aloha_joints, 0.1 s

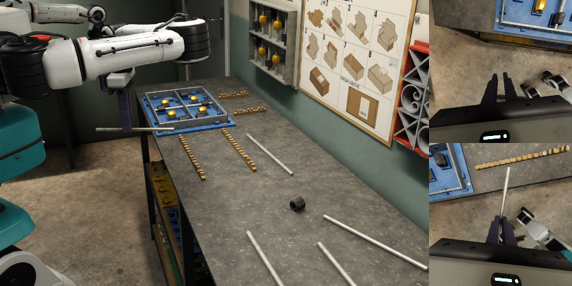R joints 93 33 -97 112 -89 85 138, 397 -108 79, -1 -1 -100, -86 -51 1, 9. L joints 95 19 -107 46 -76 83 1, 625 217 81, 0 0 -100, -42 -91 0, 17. Torso joints 331. Base. Camera -388 -918 552, 75 49 -43, 54 -84 -2
[1.655, 0.338, -1.859, 0.809, -1.334, 1.445, 0.013, 0.13, 1.625, 0.582, -1.688, 1.954, -1.555, 1.481, 2.404, 0.07, 0.331, 0.000, 0.000, 0.000]

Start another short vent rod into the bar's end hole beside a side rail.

[1.647, 0.337, -1.860, 0.806, -1.335, 1.438, 0.012, 0.13, 1.604, 0.414, -1.684, 1.785, -1.563, 1.466, 2.273, 0.00, 0.335, 0.000, 0.000, 0.000]
